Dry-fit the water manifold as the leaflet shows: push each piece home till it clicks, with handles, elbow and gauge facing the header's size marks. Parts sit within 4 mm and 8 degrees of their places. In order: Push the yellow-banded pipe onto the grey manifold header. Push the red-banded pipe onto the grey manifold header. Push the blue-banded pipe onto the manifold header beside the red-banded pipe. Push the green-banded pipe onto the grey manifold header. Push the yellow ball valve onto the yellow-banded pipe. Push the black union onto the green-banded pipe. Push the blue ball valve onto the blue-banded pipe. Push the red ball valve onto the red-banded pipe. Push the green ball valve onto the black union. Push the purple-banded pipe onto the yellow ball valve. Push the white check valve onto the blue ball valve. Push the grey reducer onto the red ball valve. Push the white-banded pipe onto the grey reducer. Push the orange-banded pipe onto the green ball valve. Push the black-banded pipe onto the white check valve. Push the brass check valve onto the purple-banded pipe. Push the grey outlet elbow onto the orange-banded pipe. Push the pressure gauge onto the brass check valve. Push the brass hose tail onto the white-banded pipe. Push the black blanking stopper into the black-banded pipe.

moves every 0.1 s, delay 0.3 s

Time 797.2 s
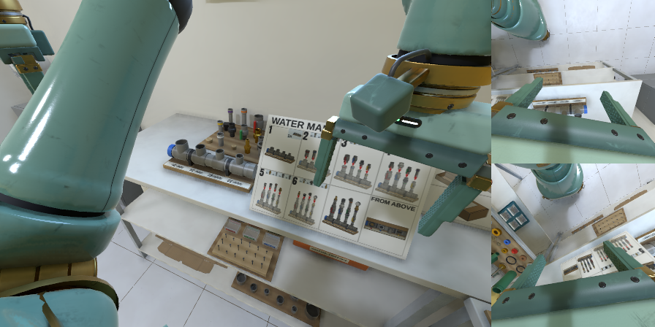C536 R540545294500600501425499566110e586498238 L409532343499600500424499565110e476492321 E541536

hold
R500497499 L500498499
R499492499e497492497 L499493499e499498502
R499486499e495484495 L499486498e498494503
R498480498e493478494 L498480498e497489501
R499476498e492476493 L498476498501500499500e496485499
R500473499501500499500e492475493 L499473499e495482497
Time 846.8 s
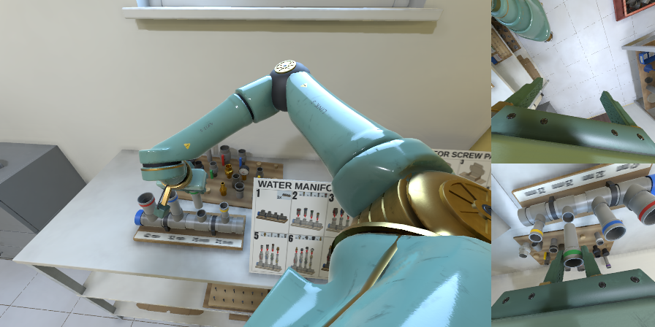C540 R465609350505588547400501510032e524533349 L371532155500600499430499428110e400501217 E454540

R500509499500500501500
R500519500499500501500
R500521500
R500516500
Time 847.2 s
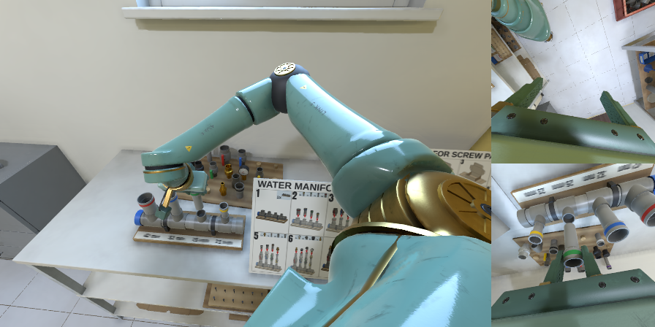C540 R465609350505588547400500510032e524534349 L371531155500600499430499428110e400501217 E454540

R500514499
R500514499
R500514499
R500514500
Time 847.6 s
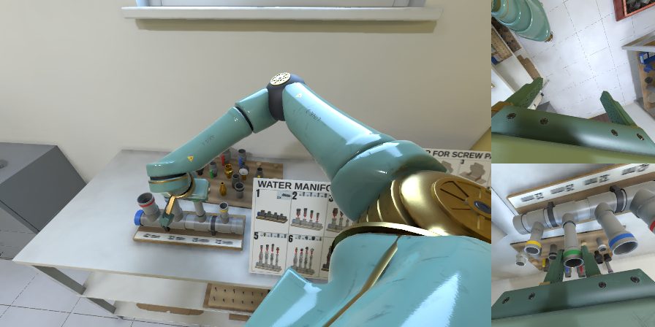C540 R465618350504589546400500510032e523539349 L371531155500600499430499428110e400501217 E454540

R500509499
hold
hold
R500502500
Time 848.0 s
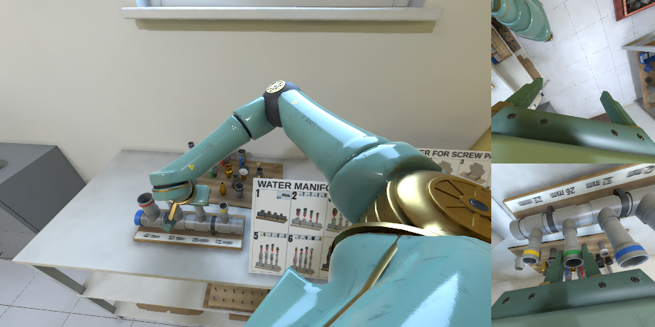C540 R464622350504588547400499510032e521542349 L371531156500600499430499428110e399501217 E454540

R500498499
R500497499
hold
hold
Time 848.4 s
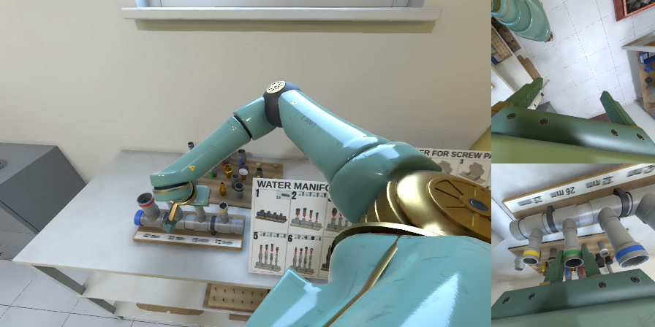C540 R465622350504588547400499510032e522541349 L371531155500600499430499428110e400501217 E454540

R500497499499500500517
hold
hold
hold
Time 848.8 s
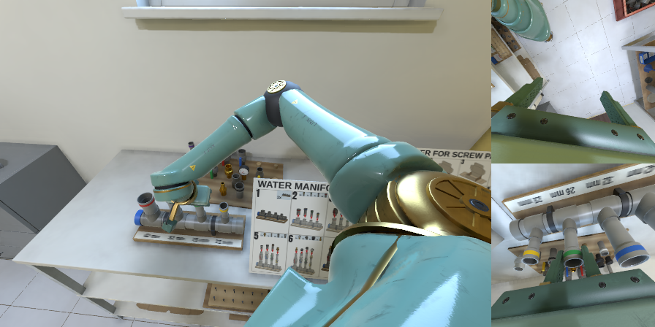C540 R465622350504588547401499510048e522541349 L371531155500600499430499428110e400501217 E454540

R501493500
R501481501
R507475508499500500496
R518480521498500500500
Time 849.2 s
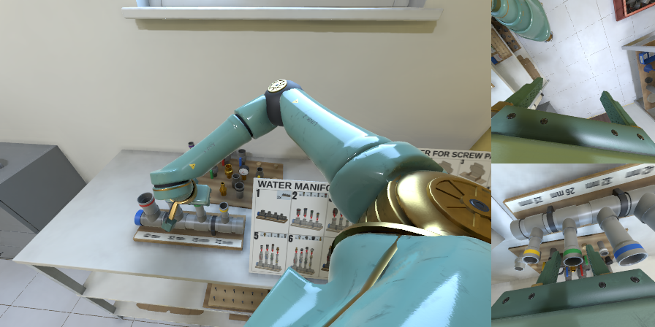C540 R465620349504589546401499510049e523540349 L371531155500600499430499428110e400501217 E454540

R528492532497501500500
R533504538496502500500
R534511538496502500500
R534514538496501500500
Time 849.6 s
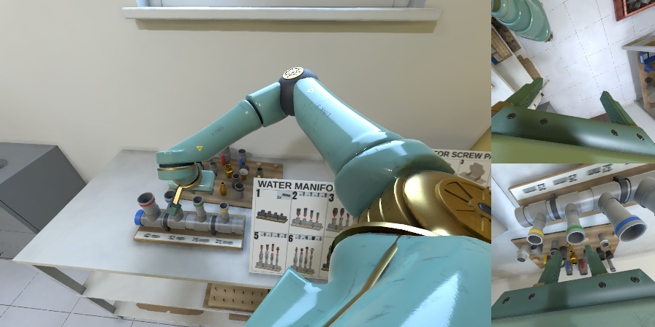C540 R472613358504590544401499510045e534535351 L371532155500600499430500428110e400501217 E454540

R533515537496501501500
R534515538497502501500
R533515537497502501500
R533515537496501500500
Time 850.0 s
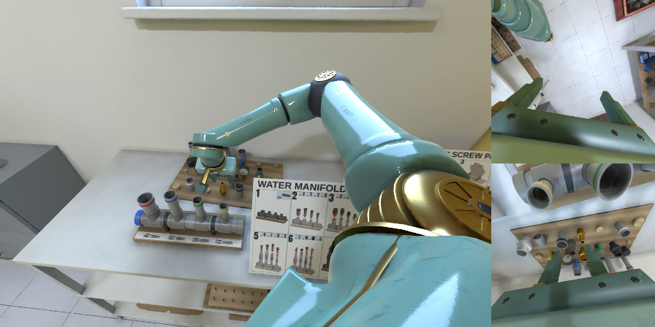C540 R486618374504593537401500512045e550539352 L371531155500600499430500428110e400501217 E454540

R533514538496501500500
R533514538497502501500
R533514538497502501500
R533514537497501501500
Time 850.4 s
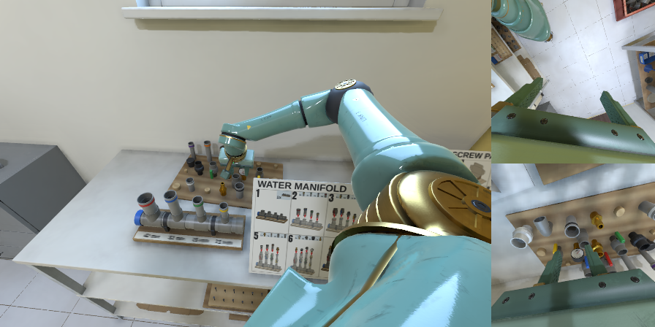C540 R500625390505595532401500514045e559542350 L371531155500600499430500428110e400501217 E454540

R530513534497501500500
R525511528498501500500
R515506518499501500500
R506502508
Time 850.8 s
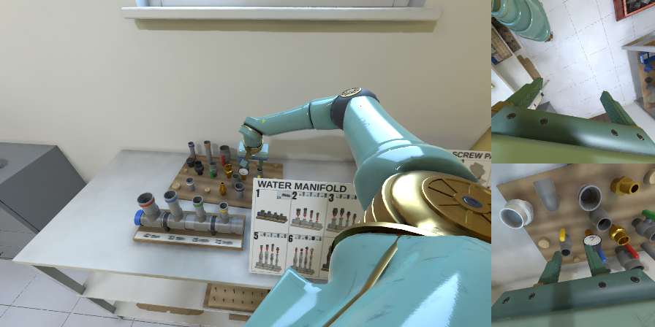C540 R514631406504596527401500517045e561546350 L371531155500600499430499428110e400501217 E454540

R501500501500500500500
hold
hold
R501513500
